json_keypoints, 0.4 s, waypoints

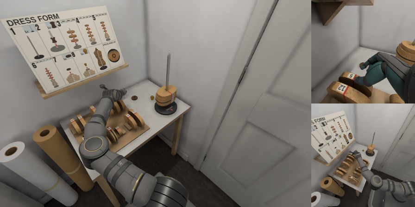R 681 -253 125, 65 -3 -76, -5 -100 0, 16, tips 12 20 105, 13 59 106, 5 37 62. Base. Camera -1 99 718, 52 -52 -67, -71 -71 0
{"arm": {"points": [602.8, -249.2, 215.9, 682.2, -235.5, 125.3, 680.4, -271.1, 125.3], "thumb": [12.3, 19.8, 104.6], "index": [12.5, 59.2, 105.7], "middle": [5.1, 36.9, 62.2]}, "base": [0.0, 0.0, 0.000]}

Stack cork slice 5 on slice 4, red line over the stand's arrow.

{"arm": {"points": [611.3, -251.2, 197.7, 690.6, -236.9, 107.1, 689.1, -272.3, 107.1], "thumb": [12.3, 19.4, 104.5], "index": [12.4, 59.3, 105.7], "middle": [4.7, 36.1, 62.0]}, "base": [0.1, 0.0, 0.000]}
